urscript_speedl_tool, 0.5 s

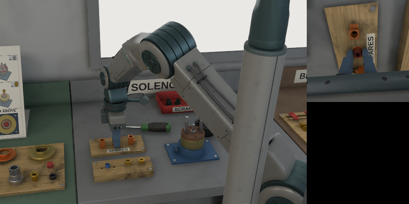R -99 704 1060, 0 100 0, 21 0 -98, 19. Base. Camera 730, 1 47 88, 100 -3 0

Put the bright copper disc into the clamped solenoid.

speedl(in_tool([0.000, 0.000, -0.042, 0.00, 0.00, 0.00]), a=5)
rq_move(255)
set_base([0.000, 0.000, 0.000])
